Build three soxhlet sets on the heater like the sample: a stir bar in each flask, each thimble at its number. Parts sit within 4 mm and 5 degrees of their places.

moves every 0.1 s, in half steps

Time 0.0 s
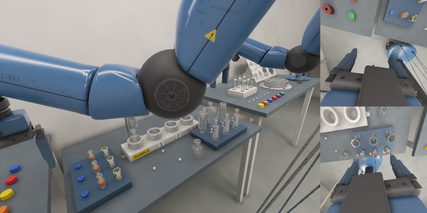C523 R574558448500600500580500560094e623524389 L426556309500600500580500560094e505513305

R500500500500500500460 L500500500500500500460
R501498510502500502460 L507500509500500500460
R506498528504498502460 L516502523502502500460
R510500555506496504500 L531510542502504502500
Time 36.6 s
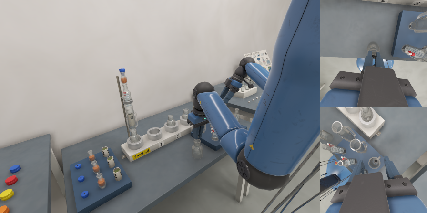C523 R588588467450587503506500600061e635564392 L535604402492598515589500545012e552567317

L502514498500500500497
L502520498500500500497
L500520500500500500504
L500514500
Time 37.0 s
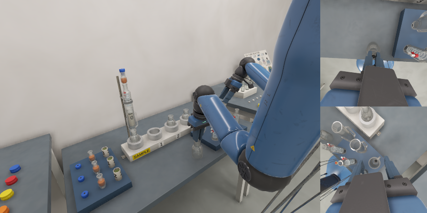C523 R588588467450587503506500600061e635564392 L536608402492599515589500545012e553567316

L500510500
L500506500
hold
L500506500500500500510
L500506500500500500504
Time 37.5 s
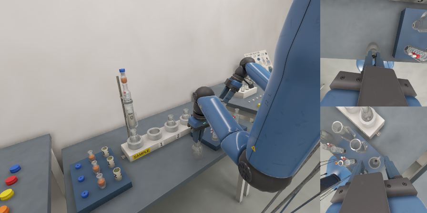C523 R588588467450587503506500600061e635564392 L535609402492598515589500545012e553567316

hold
hold
hold
hold
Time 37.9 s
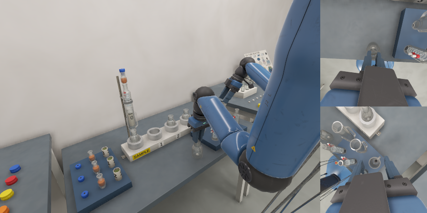C523 R588588467450587503506500600061e635564392 L536609402492598515589500545016e553567316

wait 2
L500502500
L500498500
L500494500500500500537
hold
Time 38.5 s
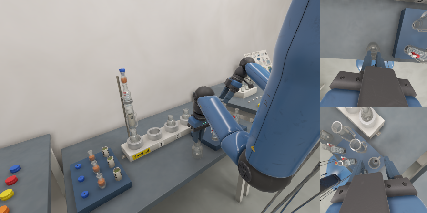C523 R588588467450587503506500600061e635565392 L536609402492599515589500545016e553567316

hold
hold
hold
hold
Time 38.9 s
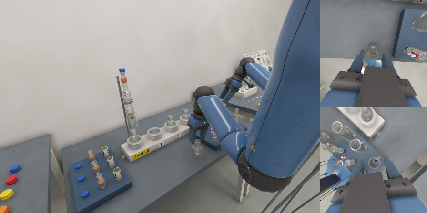C523 R588588467450587503506500600061e635564392 L536608402492598515589500545053e553567316

hold
hold
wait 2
L500510502
L500520502
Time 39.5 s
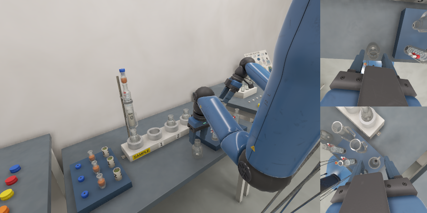C523 R588588467450587503506500600061e635564392 L536609402492599515589500545053e553567316

L500520500
L500516500
L500512500
L500508500
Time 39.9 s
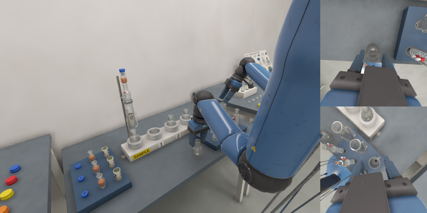C523 R588588467450587503506500600061e635564392 L535613402492599515589500545053e553567315

L500504500
hold
L500500500502500498472
hold
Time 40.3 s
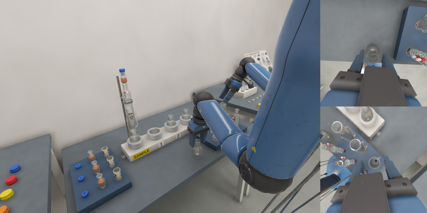C523 R588588467450587503506500600061e635564392 L536614402492598516589500545053e553567315

L500500498500500500500
hold
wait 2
L500498500
L498486502500500500490
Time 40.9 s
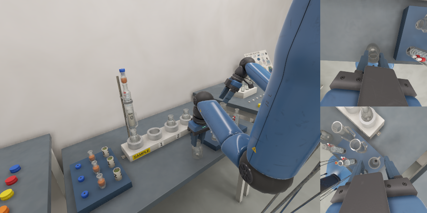C523 R588588467450587503506500600061e635564392 L536614402493598516589500545031e553568315

L492472505
L475464516
L458462529
L441460540
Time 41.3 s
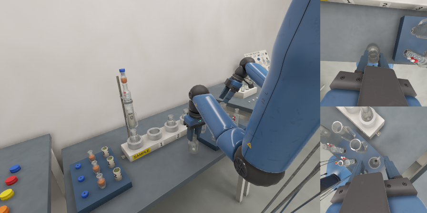C523 R588588467450587503506500600061e635564392 L530607406493598516589499545031e551567320

L426458549500500502500
L420458555502500502500
L420458555
L420460555
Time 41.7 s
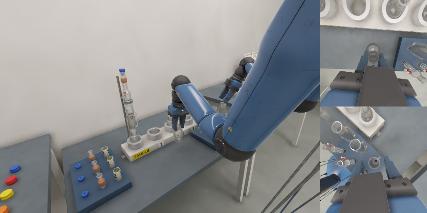C523 R588588467450587503506500600061e635565392 L513598417492598516589500545031e543562335

L420462555
L418468554
L420476555
L428486549
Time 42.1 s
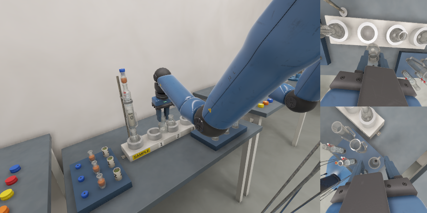C523 R588588467450587503506500600061e635565392 L497591428492598516589500545031e533552350

L439494540500500500500
L456502529
L471508520500500500500
L483512511
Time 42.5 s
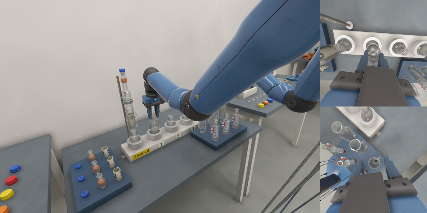C523 R588588467450587503506500600061e635565392 L484591437493598516589500545031e526544357

L494510506
L500506502
hold
L502500498
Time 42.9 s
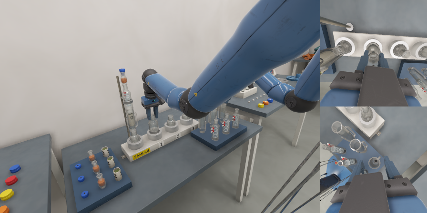C523 R588588467450587503506500600061e635564392 L483593437492598516589500545031e525543358

hold
hold
hold
R500514498 L500508498
R500530498 L502518498
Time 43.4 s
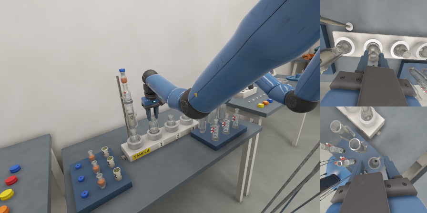C523 R588591467450587503506500600061e635565392 L483594437492598516589500545031e525543358

R500536498 L502528498
R500532500 L500534500
R500522500 L500534500
R500512500 L500526500
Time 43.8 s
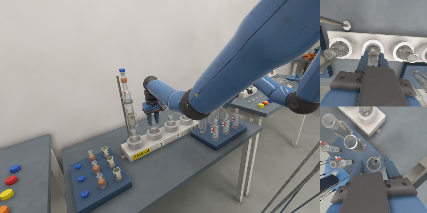C523 R588597467450587503506500600061e636565390 L484602437493598516589500545031e526544357

R500506498 L500518500
L500510500
L500504500
hold
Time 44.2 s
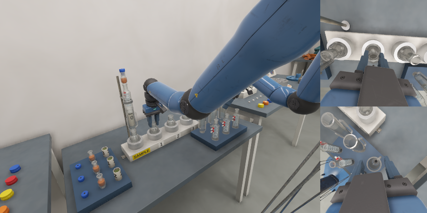C523 R588597467450587503506500600061e636565390 L483604437492598516589500545031e525544357

hold
R500500500500500500472 L500502500500500500522
hold
hold
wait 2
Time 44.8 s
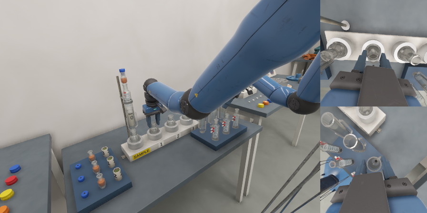C523 R588597467450587503506500600040e636565390 L483604437493598516589500545048e525544357

hold
R500496500 L500496498
R502482500 L500482498
R500464500500500500490 L500466498
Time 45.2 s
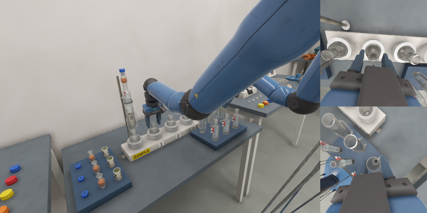C523 R588596467450587503506500600040e636565390 L483603437492598516589500545053e526544357

R496456502498504500500 L499462492
R488454503500508500500 L495468480502498502495
R478460504500518502500 L487482455506494504500
R468466506500528502500 L479496428510492505500
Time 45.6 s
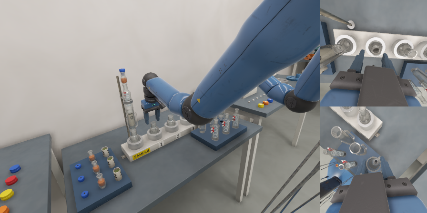C523 R586587468450587506514500599040e634565392 L482596432490598518588500547053e527548352

R461468507500532500500 L468504414512490505500
R459468507500534500500 L458510411512488507500
R459472507500536502500 L444514416512488507500
R459474509502536502500 L433516427510488507500
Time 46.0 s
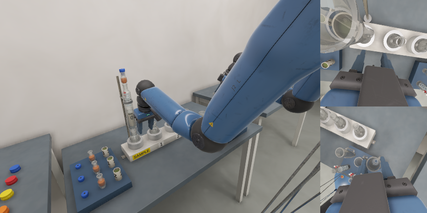C523 R577580470454586519539501592040e631564392 L473598413484595526584499554048e529558336

R457474509502534500500 L420516440510488507500
R457474507500534500500 L411518456509488509500
R458474505500536502500 L404518473507488509500
R458476505500536502500 L399516489508488507500
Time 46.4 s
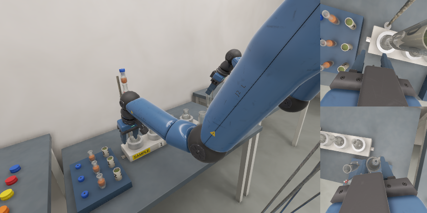C523 R567575471460586531562500578040e626563393 L453602403476592531579500562048e525559331

R460478505500536500500 L397514505509486509500
R460480503500536500500 L399512515509486509500
R458478501500534500500 L406512519507486509500
R458480501500534500500 L418512520508488507500
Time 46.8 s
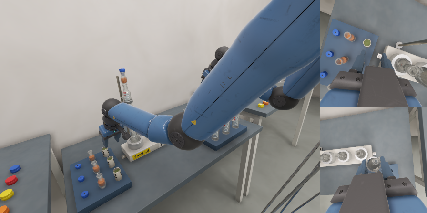C523 R559570472469586540579500561040e618561395 L434605404469589533573500568048e513551336

R458482501500536500500 L443514516506492506500
R456482499498536500500 L463512511504494504500
R456482497498534500500 L481512507
R458482497500534500500 L492508503
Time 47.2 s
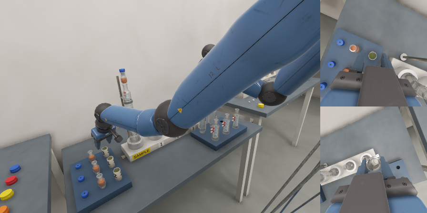C523 R549567472481587546593500537040e608556398 L422608407464587535569500573048e506544339

R458484497500536500500
R456486497500536500500 L500500502
R458488497500532500500
R464492497500528500500
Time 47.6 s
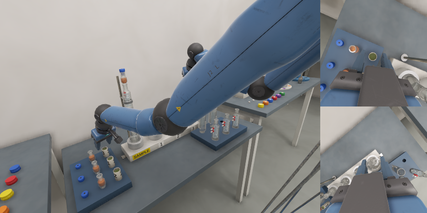C523 R540564472495587549599500510040e597550400 L421609408464587535569500573048e505544340

R472498496500520500500
R482504497500514500500
R490506497500508502500
R496508500500504502500
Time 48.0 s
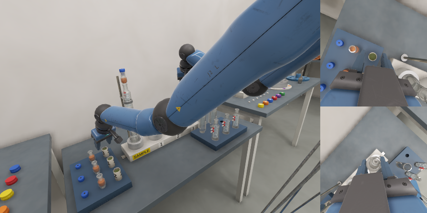C523 R534564471502587550600500495040e592546401 L421609408464587535569500573048e505544340

hold
hold
hold
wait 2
R500510500 L500510498
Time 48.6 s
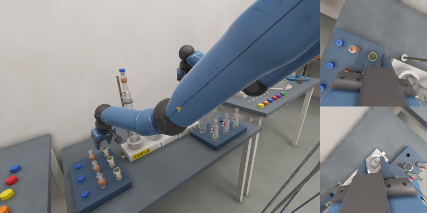C523 R534565471502587550600500495040e592546401 L421609408464587535569500573048e505544340

R500522500500500498500 L500522498500500502500
R500528500 L500524500
R500528498 L502520500
R500524498 L502516500
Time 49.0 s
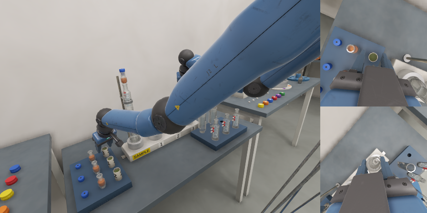C523 R533570471503587550600500495040e593548400 L421613408463586534569500573048e505543340

R500514498 L500510500
R500504500
hold
hold
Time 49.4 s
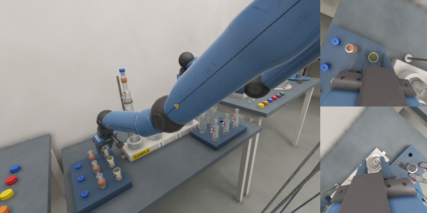C523 R533572471503587550600500495040e594548399 L421616408463586534569500573048e504542341

L500500500
R500502500500500500521 L500500500500500500478
hold
hold
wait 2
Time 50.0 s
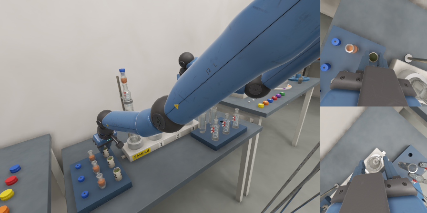C523 R533573471503587550600500495061e594548399 L421615408463586534569500573027e504542341

hold
R502494500 L502496500
R502480500 L502480500
R500464500 L502464498
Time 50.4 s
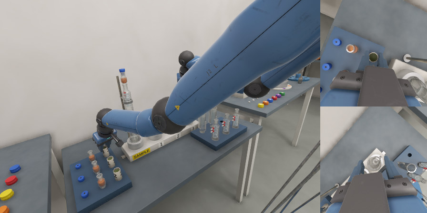C523 R534570471503587550600500495061e594548399 L421612408463586535569500573027e505543340

R502458498500498500500 L506456496
R506464494498494500500 L518454495
R511476491498484500500 L545452491498500498500
R517488487498476500500 L569452487
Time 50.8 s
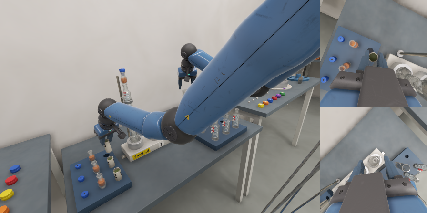C523 R535563470499587549600500504061e594547400 L428602406464587534569500573027e511549337

R523496486496470500500 L587450486498500498500
R525502484496464500500 L597448487498502498500
R525508484496464500500 L597450491498502498500
R525510484496464500500 L596450497
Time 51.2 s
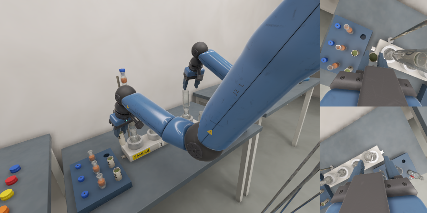C523 R541564466486589544595500530061e601553398 L449591403465588533569500572027e524558331

R525512484496464498500 L595450511498502498500
R527516486496464498500 L595450521
R527518488496464498500 L590450532498500498500
R529520488496464498500 L587452544
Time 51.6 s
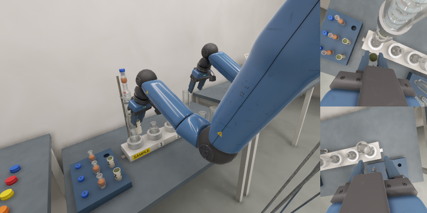C523 R546568463476590536583500555061e609557396 L470580409466588532570500572027e533561331

R531520488496466498500 L582450556
R529522488496466498500 L580452560500500500500
R529524488496464498500 L578454564
R531524488496464498500 L573456567502500500500
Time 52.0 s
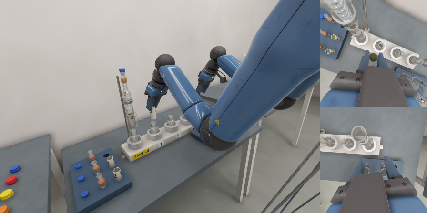C523 R552572461470591528568500574061e616560394 L485570420466588532569500572027e536558339

R531524488498464496500 L571456569
R531524488498464496500 L571456571502500500500
R531524490498464498500 L571458571
R533524490498464496500 L571460573502500502500
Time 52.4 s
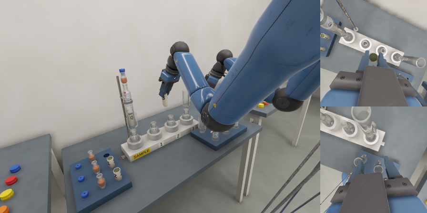C523 R560578458465592516541500591061e622562393 L503560438465588533569500572027e540552352

R533524488498464496500 L571464575
R533526488498466496500 L571466577
R531526490498468496500 L571468577502500500500
R527524492498470496500 L569472577
